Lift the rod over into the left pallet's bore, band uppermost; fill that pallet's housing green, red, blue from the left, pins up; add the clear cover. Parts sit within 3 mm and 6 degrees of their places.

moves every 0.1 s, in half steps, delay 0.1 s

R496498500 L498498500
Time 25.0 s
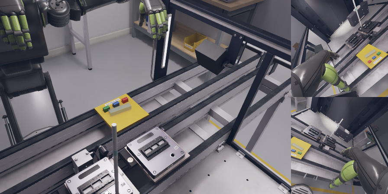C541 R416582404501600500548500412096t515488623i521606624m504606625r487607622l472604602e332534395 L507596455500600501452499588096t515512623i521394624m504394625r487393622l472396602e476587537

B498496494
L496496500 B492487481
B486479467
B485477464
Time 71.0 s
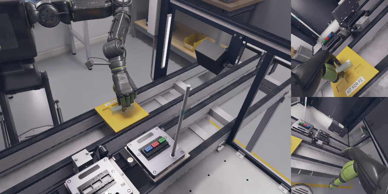C541 R398582400501600500540500408096t515488623i521606624m504606625r487607622l472604602e313535399 L484660416502600496455504589008t515470624i515437625m507456572r490460564l479460558e476597515

L498480500t501490498i501509498m500500497r500500497
L500462498t501491498m500500497r500500497l500500498
L508448480500498498500t501492498i501508498m500500497r500500497l500500498
L523442458500494500500m500500497l500500498e507604462
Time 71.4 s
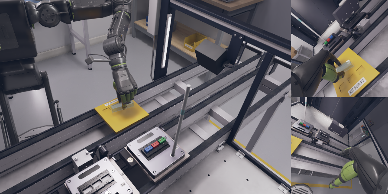C541 R398582400501600500540500408096t515488623i521606624m504606625r487607622l472604602e313535399 L485655415503600496455504589008t515469624i515437626m507456569r490460561l479460555e476596515

L537458439500490502500m500500497r500499497l500499498e506630422
L546476421500488500500t501493498i501507498m500500497r500499498
L544486413502488500500m500499498r500499499l500499499
L546482411500488498500r500498499
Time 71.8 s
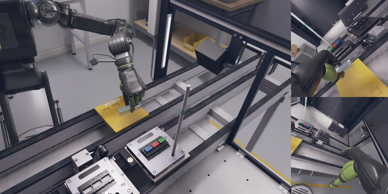C541 R398582400500600500540500408096t515488623i521606624m504606625r487607622l472604602e314534399 L494647401502600496448504586008t515470624i516437626m507456565r490459558l478459553e477619500

L546482413500488498500
L546482415500488498500m500500501r500499500
L550484415500488498500
L552488417498488498500
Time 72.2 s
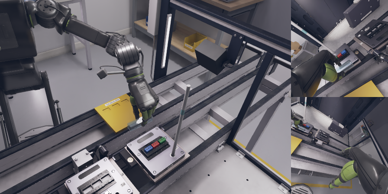C541 R398582400501600500540500408096t515488623i521606624m504606625r487607622l472604602e313534399 L504644381502600498442503581009t515470624i516437625m507455565r490457557l478459552e475625475

L548496429498492496500
L541502443
L527506467
L514508484498498498500
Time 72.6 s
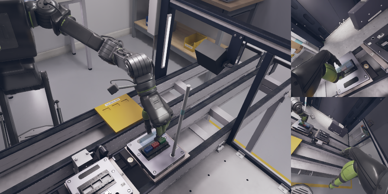C541 R398582400501600500540500408096t515488623i521606624m504606625r487607622l472604602e313534399 L513644367503600498438503579008t515470624i516437625m507455565r490457558l478459552e471620455

L506506498
hold
L500498502
hold
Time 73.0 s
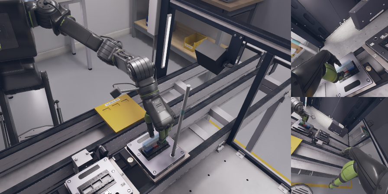C541 R398582400501600500540500408096t515488623i521606624m504606625r487607622l472604602e313534399 L515645366503600497438504578008t515470624i516437625m507455565r490457558l478459552e470620453

hold
hold
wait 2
L498500502
L498502502500500498500
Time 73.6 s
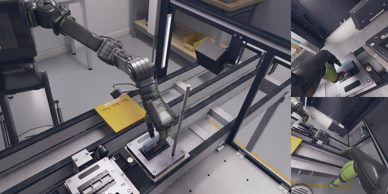C541 R398582400501600500540500408096t515488623i521606624m504606625r487607622l472604602e313534399 L515645366503600497438504578008t515470624i516437625m507455565r490457558l478459552e470620453

L496504502
L496508502
L498512502
L498512502
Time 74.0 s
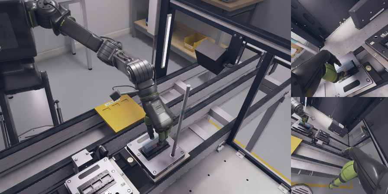C541 R398582400501600500540500408096t515488623i521606624m504606625r487607622l472604602e313534399 L515647366504600497438505578008t515470624i516437625m507455565r490457558l478459552e470621454

L498510502
L498508502
L498504502
L496502500
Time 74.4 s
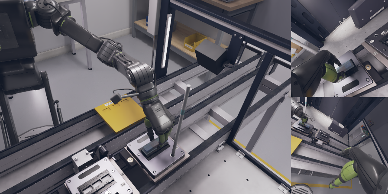C541 R398582400501600500540500408096t515488623i521606624m504606625r487607622l472604602e313534399 L515650366504600497438505578008t515470624i516437625m507455565r490457558l478459552e470622454

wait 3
L498498502t500497499i500504499
L498496502t500501500i500501500
L498494502t500502500i500498500
L496490502t500504500i500496500
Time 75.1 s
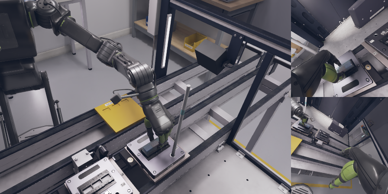C541 R398582400501600500540500408096t515488623i521606624m504606625r487607622l472604602e314534399 L515650366504600497438505578010t515471624i515436626m507455565r490457558l478459552e470622454

L496478502t500505500i500494500m500500502r500500502l500500502
L496466504t500503500i500496500r500500503
L490452520t500513500i500487500m499500506r500502506l501503503
L481442538t500516500i500484500m499501507l501502503
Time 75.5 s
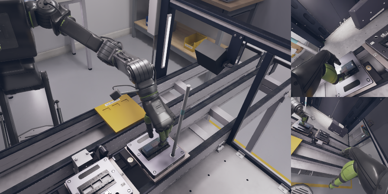C541 R398582400501600500540500408096t515488623i521606624m504606625r487607622l472604602e313534399 L515646366504600497438505578018t515476624i515430626m507455567r490458560l478459554e470621454

L473446557t500514500l501501503
L466456571r500500502l500500502
L462462579m500500501r500500502l500500502e524496571
L462462577
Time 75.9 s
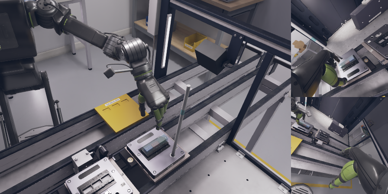C541 R398582400501600500540500408096t515488623i521606624m504606625r487607622l472604602e313534399 L509635379505600497438505578040t515491624i515415626m506456573r490459565l479461558e474621464

L464464569m500500501l500500502
L469470559
L477478542
L485486526
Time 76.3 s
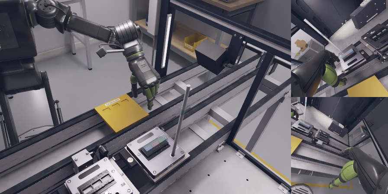C541 R398582400501600500540500408096t515488623i521606624m504606625r487607622l472604602e313534399 L503629393505600497438506578041t515492624i515415626m506457574r490459566l479461560e478619478

L492492512
hold
hold
hold
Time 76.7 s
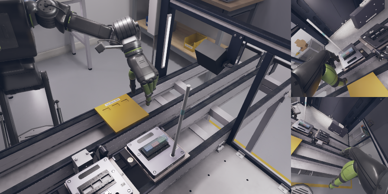C541 R398582400501600500540500408096t515488623i521606624m504606625r487607622l472604602e313534399 L502628395504600497438505578041t515492624i515415626m506456574r490459566l479461560e478619481

hold
hold
hold
hold
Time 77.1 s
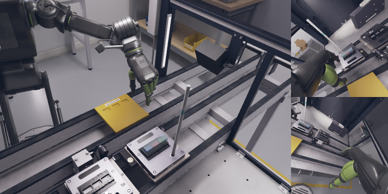C541 R398582400501600500540500408096t515488623i521606624m504606625r487607622l472604602e313534399 L502628395504600497438505578041t515492624i515415626m506456574r490459566l479461560e478619481

hold
hold
hold
hold
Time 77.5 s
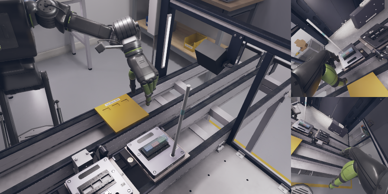C541 R398582400501600500540500408096t515488623i521606624m504606625r487607622l472604602e313534399 L502628395504600497438505578041t515492624i515415626m506456574r490459566l479461560e478619481

done
